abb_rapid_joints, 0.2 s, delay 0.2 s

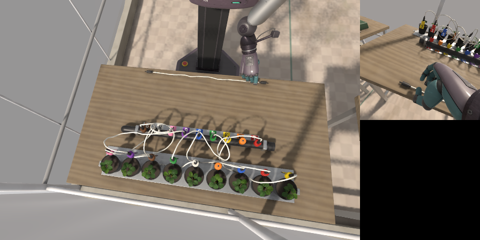R joints -73 72 -27 131 4 -54 76, 344 234 41, 1 38 -93, 100 -1 0, 9, tips 18 29 106, 18 64 108, 6 43 74, -10 41 66, -21 39 60. Torso joints 800. Base. Camera 865 16 909, -30 -11 -95, -15 99 -7
MoveAbsJ [-72.7,72.4,-26.8,131.2,4.1,-54.0,76.2], vmax, fine, tool0;
g_MoveTo 9.4;
Set_thumb [17.8,29.5,106.1];
Set_index [17.5,64.4,107.7];
Set_middle [6.5,43.5,73.9];
Set_ring [-10.0,40.5,66.3];
Set_little [-21.2,39.1,59.9];
Set_torso [800.1];
Set_base [0.0,0.0,0.0];

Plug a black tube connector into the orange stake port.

MoveAbsJ [-74.4,74.5,-24.5,125.8,8.1,-49.5,75.1], vmax, fine, tool0;
g_MoveTo 9.6;
Set_thumb [18.3,29.6,106.1];
Set_index [17.5,64.1,107.6];
Set_middle [6.4,43.6,73.8];
Set_ring [-10.0,40.5,65.7];
Set_little [-21.6,38.9,59.3];
